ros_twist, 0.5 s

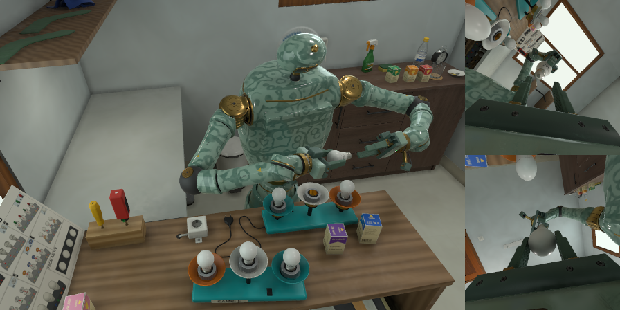R 399 1 312, -14 97 -19, -99 -14 0, 48. L 398 116 305, 2 -100 0, 50 1 87, 42. Base. Camera 1064 -539 949, -76 22 -61, 31 95 -3

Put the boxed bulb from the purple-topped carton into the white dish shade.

right_twist: {linear: {x: -0.016, y: -0.056, z: -0.008}, angular: {x: -0.82, y: -0.28, z: 0.67}}
right_gripper: {position: 0.044}
left_twist: {linear: {x: 0.000, y: 0.001, z: 0.000}, angular: {x: 0.00, y: 0.00, z: 0.00}}
left_gripper: {position: 0.042}
cmd_vel: {linear: {x: 0.000, y: 0.000}, angular: {z: 0.000}}
